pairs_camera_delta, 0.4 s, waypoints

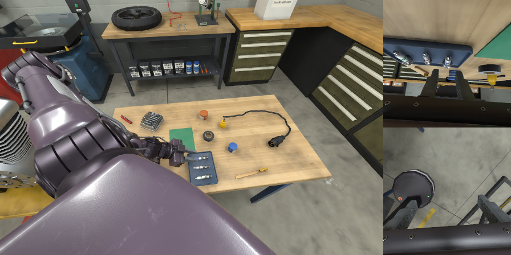R 507 393 166, 0 61 80, 73 55 -41, 110. L 11 132 663, 81 26 53, -13 -79 60, 30. Base. Head 43 53. Camera 658, 0 -61 -80

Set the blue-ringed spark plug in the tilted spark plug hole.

R: position x=+0 y=+0 z=+0 | L: position x=+7 y=+17 z=+24 | base forward=+0 left=+0 turn_left=+0.0
